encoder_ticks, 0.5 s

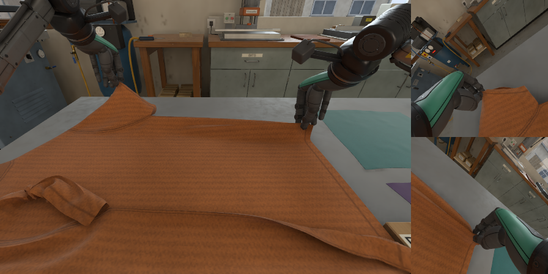R joints 111 51 -65 93 -115 83 -142, 687 -236 848, -1 0 -100, 100 0 -1, 0, tips 15 37 125, 23 50 126, 3 51 127, -13 47 122, -28 49 109. L joints 112 20 -35 48 38 -85 10, 806 253 902, 3 1 -100, -100 0 -3, 0, tips 16 -53 118, 24 -59 126, 5 -48 122, -12 -49 122, -28 -51 109. Torso joints 47. Base. Head 0 8. Camera 290 0 1066, 83 0 -55, 0 -100 0
3316,2629,1304,3110,742,2996,436,0,15,37,125,23,50,126,3,51,127,-13,47,122,-28,49,109,3318,2275,1646,2591,2478,1076,2158,0,16,-53,118,24,-59,126,5,-48,122,-12,-49,122,-28,-51,109,47,0,0,2048,2048,2140

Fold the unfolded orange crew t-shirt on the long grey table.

3324,2643,1311,3136,752,3013,443,0,17,58,118,20,38,120,4,43,122,-13,47,122,-28,50,109,3316,2338,1643,2743,2524,966,2210,0,21,-77,102,19,-32,113,5,-44,120,-12,-49,122,-28,-51,109,47,0,0,2048,2048,2141
